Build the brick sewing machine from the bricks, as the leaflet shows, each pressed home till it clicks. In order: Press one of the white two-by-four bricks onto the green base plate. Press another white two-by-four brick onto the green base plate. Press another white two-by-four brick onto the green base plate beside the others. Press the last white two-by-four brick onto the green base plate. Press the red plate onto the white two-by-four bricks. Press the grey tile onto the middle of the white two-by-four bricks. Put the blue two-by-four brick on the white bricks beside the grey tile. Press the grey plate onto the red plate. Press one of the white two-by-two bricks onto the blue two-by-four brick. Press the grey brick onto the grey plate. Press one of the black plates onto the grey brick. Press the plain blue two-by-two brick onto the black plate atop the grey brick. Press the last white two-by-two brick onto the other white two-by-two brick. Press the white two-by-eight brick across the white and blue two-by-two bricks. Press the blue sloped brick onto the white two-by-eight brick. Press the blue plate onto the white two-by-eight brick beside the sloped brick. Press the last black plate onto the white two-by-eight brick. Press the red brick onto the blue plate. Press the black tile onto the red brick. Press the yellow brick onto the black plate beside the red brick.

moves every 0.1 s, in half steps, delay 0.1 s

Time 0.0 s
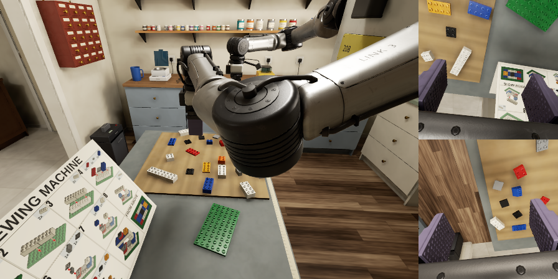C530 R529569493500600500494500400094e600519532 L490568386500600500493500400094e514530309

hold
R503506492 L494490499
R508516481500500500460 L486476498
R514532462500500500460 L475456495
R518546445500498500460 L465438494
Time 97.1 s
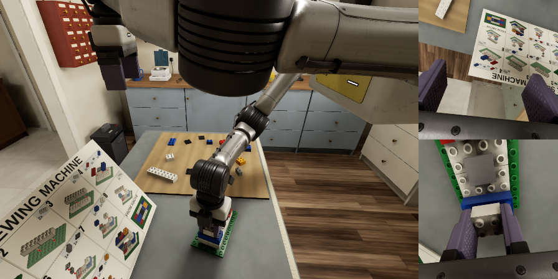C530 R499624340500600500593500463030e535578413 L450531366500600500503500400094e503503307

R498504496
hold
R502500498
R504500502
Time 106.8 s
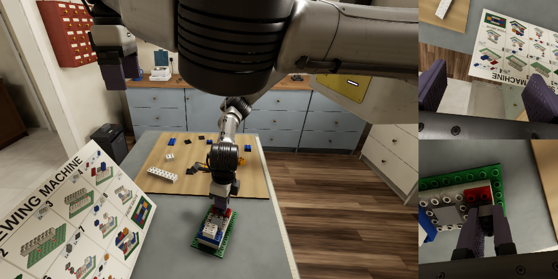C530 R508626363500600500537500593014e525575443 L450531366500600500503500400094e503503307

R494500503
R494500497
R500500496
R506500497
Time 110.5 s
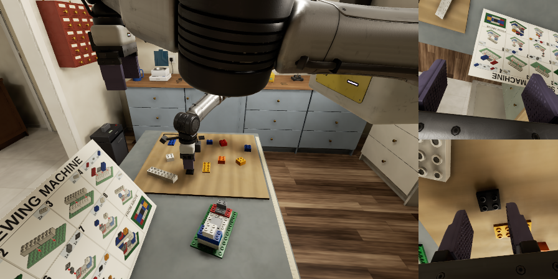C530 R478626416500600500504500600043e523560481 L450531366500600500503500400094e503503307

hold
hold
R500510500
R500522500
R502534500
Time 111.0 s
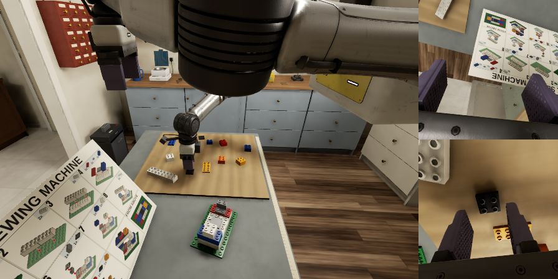C530 R477627416500600500504500600043e523561481 L450531366500600500503500400094e503503307

R502538500500502500500
R500532500
R498522500
R498510500
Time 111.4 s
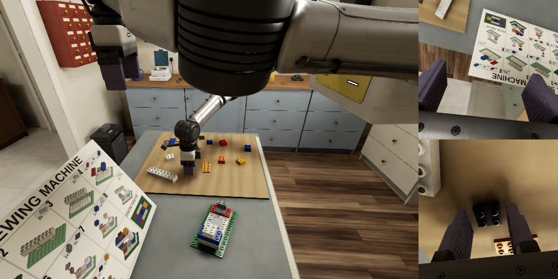C530 R478634416500600500504500600043e524564478 L450531366500600500503500400094e503503307

hold
hold
R500500500500502500460
R500500500500502500460
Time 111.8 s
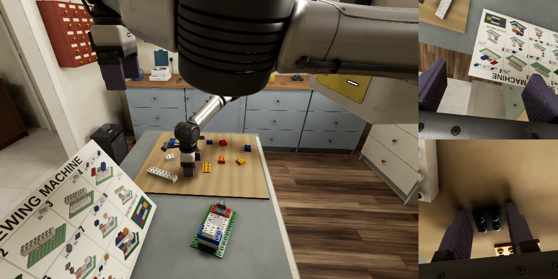C530 R478635416500600500505500600043e524564478 L450531366500600500503500400094e503503307

R500500500500500500460
hold
hold
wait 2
R500500500500500500460
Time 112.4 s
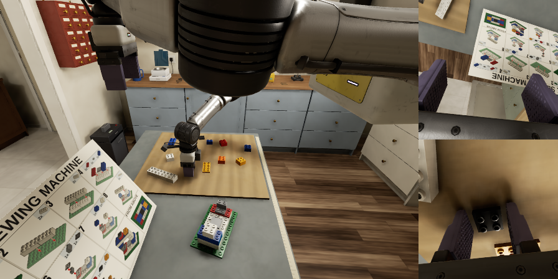C530 R478635416500600500505500600041e524564478 L450531366500600500503500400094e503503307

hold
hold
hold
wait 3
R503486496
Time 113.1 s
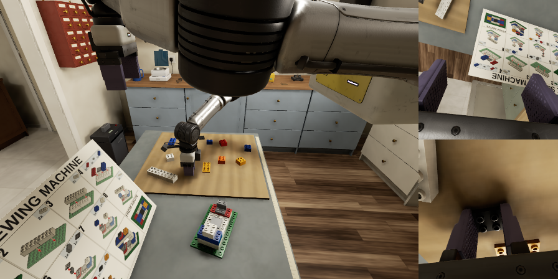C530 R478635416500600500505500600031e524564478 L450531366500600500503500400094e503503307

R508472487500502500500
R516460468500506500500
R526456448500510500500
R537456427500514500500
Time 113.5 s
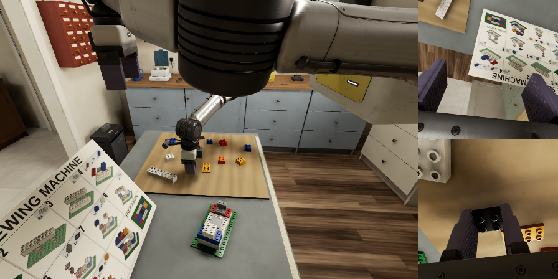C530 R479631413500600500507500600031e524563478 L450531366500600500503500400094e503503307

R544460416502516500500
R549468409500518500500
R551474407500518500500
R553478405500518500500
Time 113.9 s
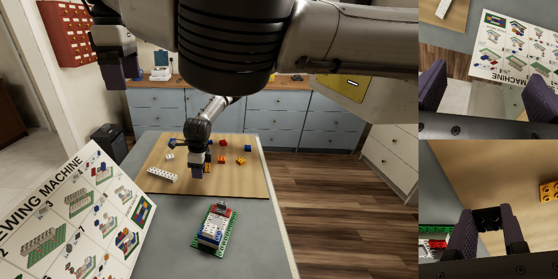C530 R490621393499600500520500598031e522565470 L450531366500600500503500400094e503503307

R551482405500518498500
R549488407500516498500
R548494414500516500500
R541500424500512500500
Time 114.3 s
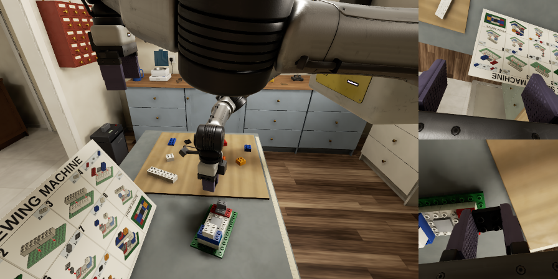C530 R501618374500600500532500595031e521569455 L450531366500600500503500400094e503503307

R533506440500508500500
R521512459
R513514476
R507510491
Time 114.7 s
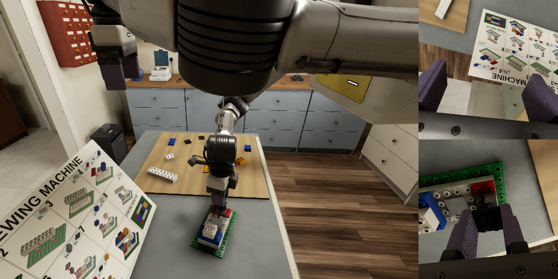C530 R507620362500600500537500593031e522572443 L450531366500600500503500400094e503503307

R502504498
hold
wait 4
R500506500
R498514500
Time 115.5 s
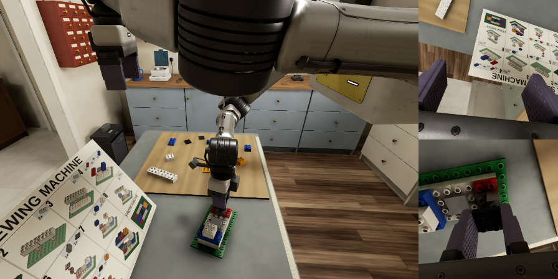C530 R507620362500600500537500593031e523573442 L450531366500600500503500400094e503503307

R500514500
R500508500
R502504498
R504502498
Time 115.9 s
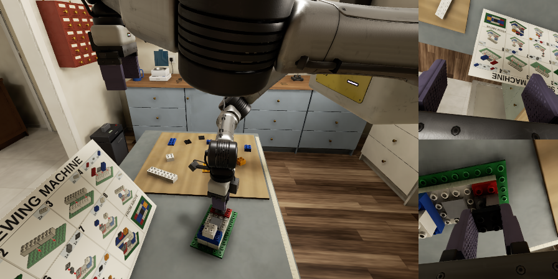C530 R507623362500600500537500593031e523574442 L450531366500600500503500400094e503503307

R502502502
R500500504
R496502502
R496502497
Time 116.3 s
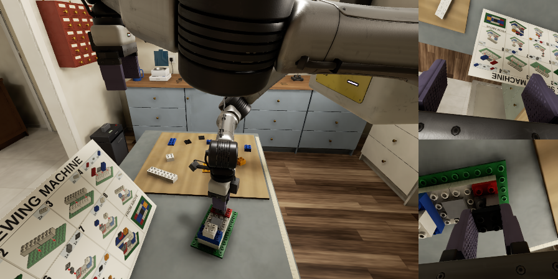C530 R507623362500600500537500593031e523574442 L450531366500600500503500400094e503503307

R500500496
R504500498
R504502500
R500506502
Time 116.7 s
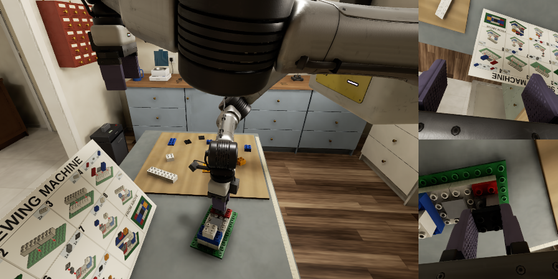C530 R507623361500600500537500593031e523574441 L450531366500600500503500400094e503503307

R500508502
R500510502
R500508502
hold
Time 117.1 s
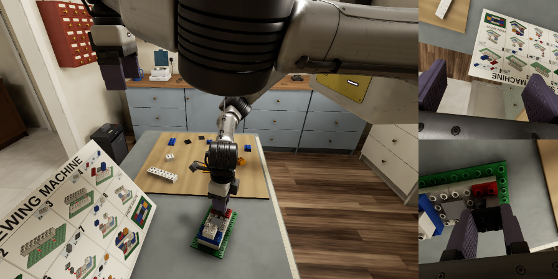C530 R507623361500600500537500593031e524574441 L450531366500600500503500400094e503503307

hold
R500504500
R500500500500502500510
R500500500500502500509
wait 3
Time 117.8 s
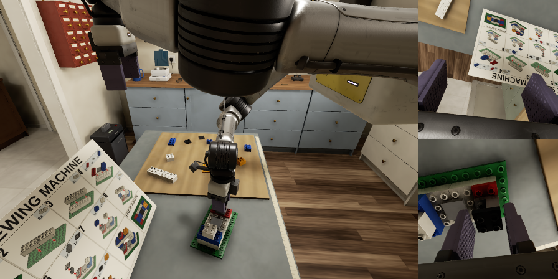C530 R507623361500600500538500593040e524574441 L450531366500600500503500400094e503503307

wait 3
R500484500
R502466504500498500504
R510462529
R522470562500498500500
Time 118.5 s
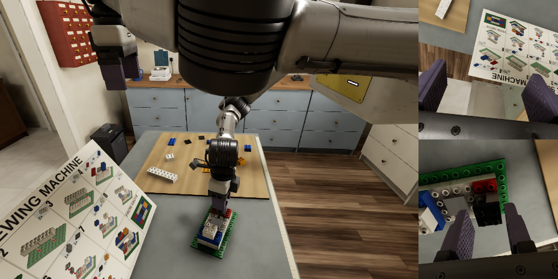C530 R508620361500600500537500593040e523573442 L450531366500600500503500400094e503503307

R535482590500496500500
R541492604500492500500
R543500608502490500500
R544504610502488500500
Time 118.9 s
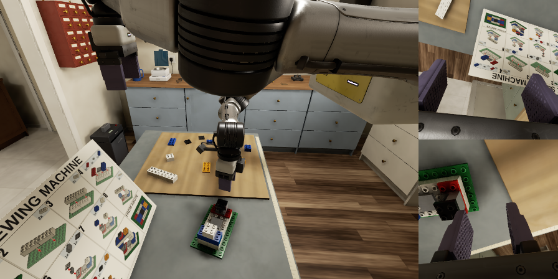C530 R514615378499600499534501594044e525573459 L450531366500600500503500400094e503503307

R544506610500490498500e544490610
R544506610500490498500
R544508610502490500500
R541510608502490500500
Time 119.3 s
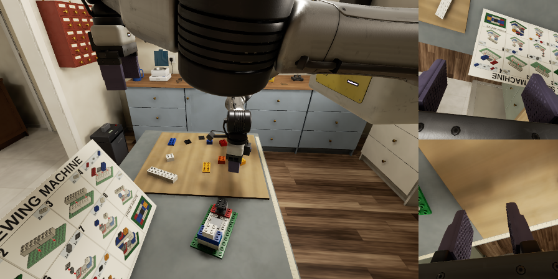C530 R523616401500600500527500596044e533570483 L450531366500600500503500400094e503503307

R543512608500490498500
R543512608500490498500
R541514608500490500500
R541516608500490500500
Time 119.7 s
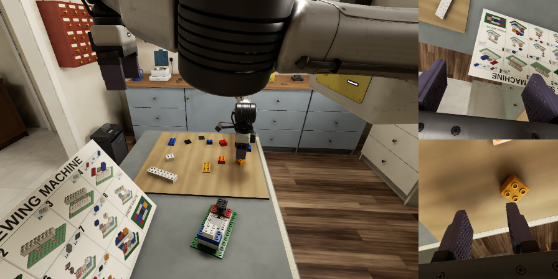C530 R531618421500600500521500598044e545562504 L450531366500600500503500400094e503503307

R541516606500490500500
R540518600502490500500
R535520586
R527520569500496500500
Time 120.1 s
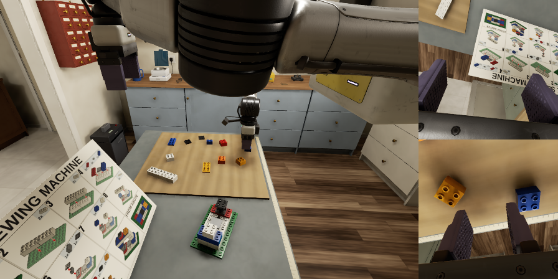C530 R540622447500600500512500599044e560548521 L450531366500600500503500400094e503503307

R518520548
R510518529
R503512512
hold
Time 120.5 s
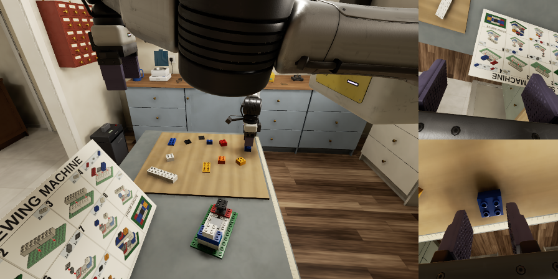C530 R544625457500600500510500599044e567542527 L450531366500600500503500400094e503503307

hold
hold
R500508500
R500518500
R500528500500502500500
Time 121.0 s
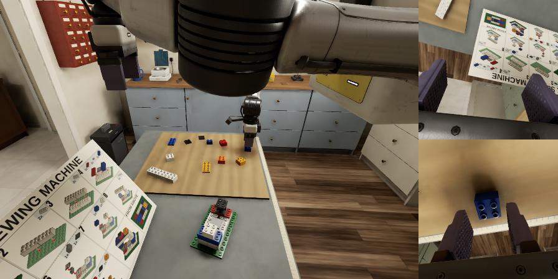C530 R545627458500600500511500599044e567542526 L450531366500600500503500400094e503503307

R500532500
R500526500500502500500
R500518500
R500510500
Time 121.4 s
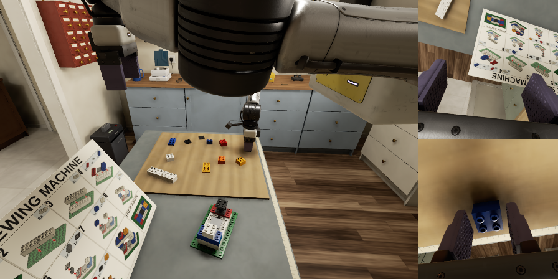C530 R545632458500600500511500599044e567545525 L450531366500600500503500400094e503503307

hold
hold
R500500500500500500460
R500500500500500500460
R500500500500500500460
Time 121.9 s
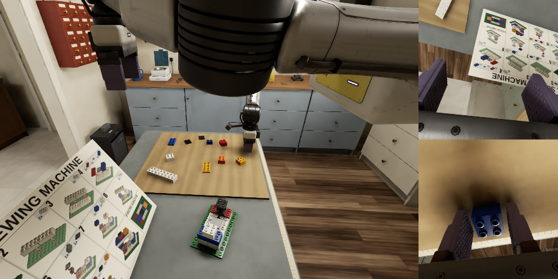C530 R545634458500600500512500599044e567546525 L450531366500600500503500400094e503503307

hold
R500500500500500500466
hold
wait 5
R497486492
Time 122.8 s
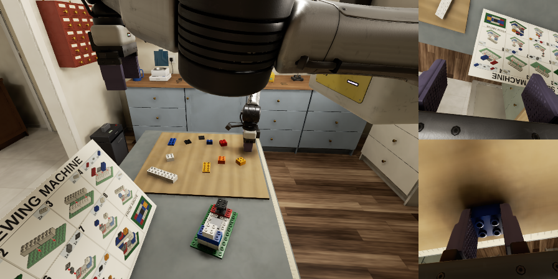C530 R545634458500600500512500599030e567546525 L450531366500600500503500400094e503503307

R494472481
R483464460500502500500
R474462435500504500500
R465464414500508500500
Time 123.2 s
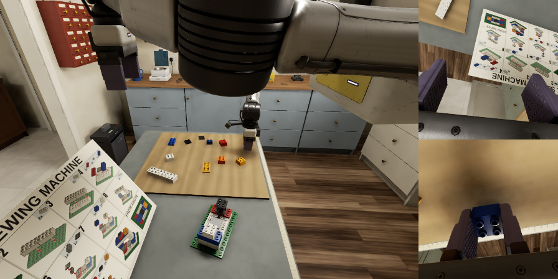C530 R543629454500600500512500599030e565547524 L450531366500600500503500400094e503503307

R462468402500510500500
R459472396500510500500
R459476394500508500500
R459478394500508500500
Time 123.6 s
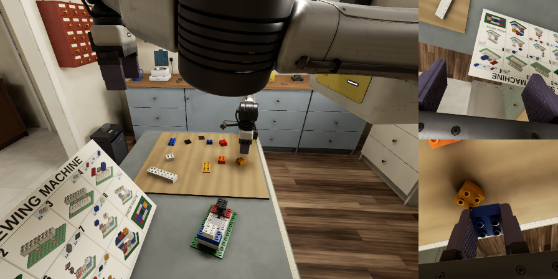C530 R535622434500600500519500598030e552558512 L450531366500600500503500400094e503503307

R459480394500510500500
R459484394500510500500
R459486394500510500500
R459486394500510500500
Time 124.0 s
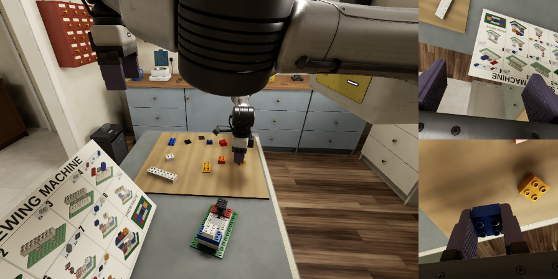C530 R527618412500600500525500597030e539568492 L450531366500600500503500400094e503503307

R459486394498508500500
R459490394498508502500
R459494394500510502500
R459496396500510500500
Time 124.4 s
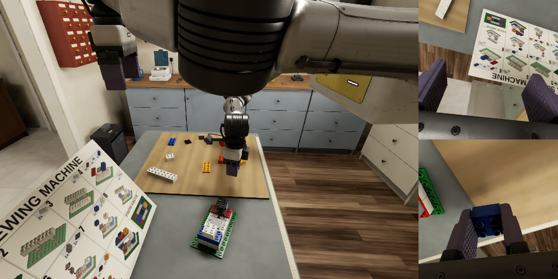C530 R518616389500600500532500595030e529573470 L450531366500600500503500400094e503503307

R462498402500508500500
R468500415
R473506431498504502500
R480510454
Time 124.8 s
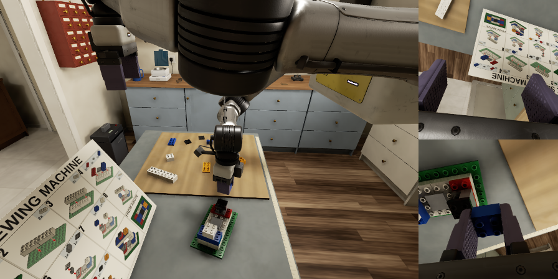C530 R510615368500600501537499593030e523573449 L450531366500600500503500400094e503503307

R489512473
R495508489
hold
R500502500
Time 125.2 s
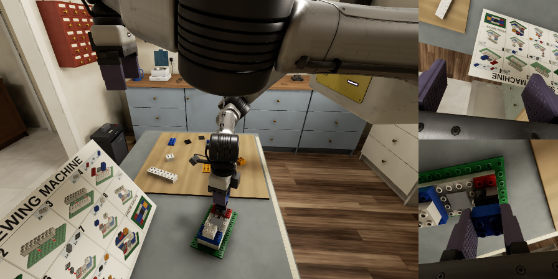C530 R508617361500600500538500592030e523573442 L450531366500600500503500400094e503503307

hold
hold
hold
hold
R498506500
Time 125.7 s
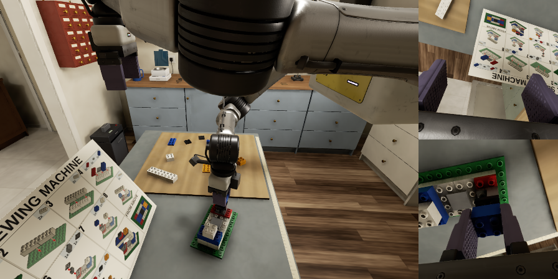C530 R508618361499600500538500592030e523573442 L450531366500600500503500400094e503503307

R498512500
R500512500500498498500
R502508500
R502504500500500500500
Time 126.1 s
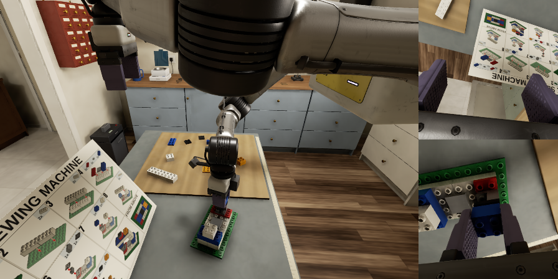C530 R507619361500600500538500593030e523573441 L450531366500600500503500400094e503503307

R504502498
R502500502
R500500504
R496500502
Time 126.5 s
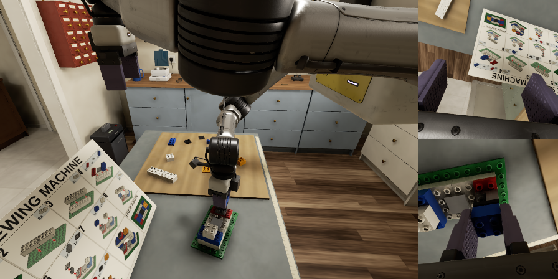C530 R508620361500600500538500593030e523573441 L450531366500600500503500400094e503503307

R494500497
R500500496
R504500498
R504502502
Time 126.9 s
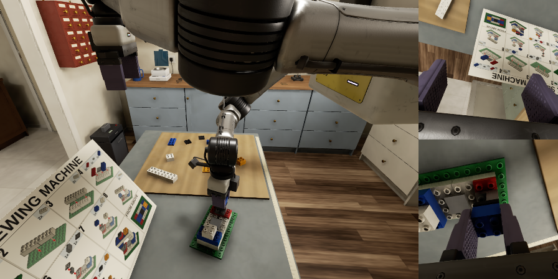C530 R507620361500600500538500593030e523573441 L450531366500600500503500400094e503503307

R500506502
R498510502
R498514502
R500514502
hold
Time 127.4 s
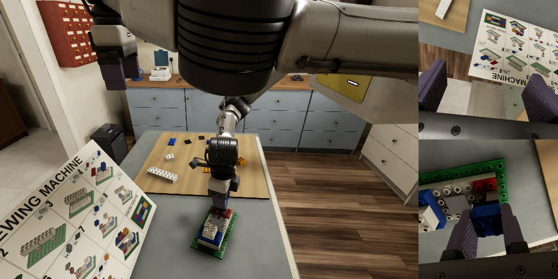C530 R508620361500600500538500593030e523574441 L450531366500600500503500400094e503503307

hold
R500506500
R500502500500500500510
R500500500500500500509
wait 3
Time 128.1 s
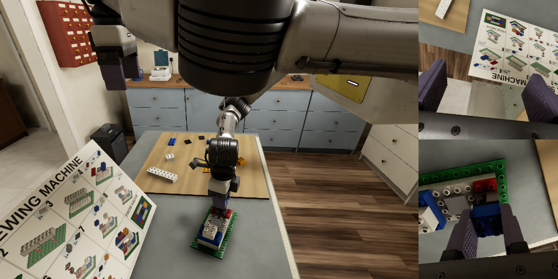C530 R508620361500600500538500593032e523574441 L450531366500600500503500400094e503503307

hold
hold
hold
R500484500
R498464502500500500504
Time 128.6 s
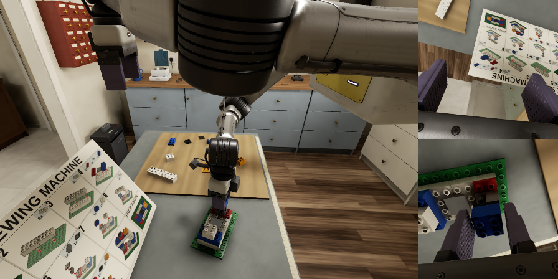C530 R508620361500600500538500593039e523574441 L450531366500600500503500400094e503503307

R491444511
R481438525500504500500
R462454553500514500500
R447476579500522500500
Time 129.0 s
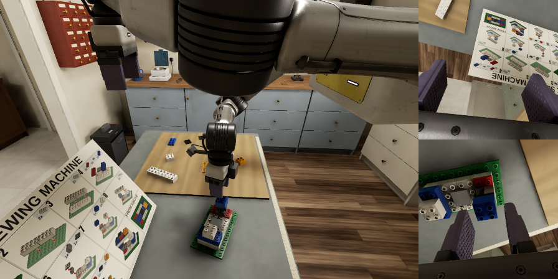C530 R505609365500600499540501592039e520570444 L450531366500600500503500400094e503503307

R437496594502530500500
R435506595502532500500
R435512593500532500500
R437516592500532500500
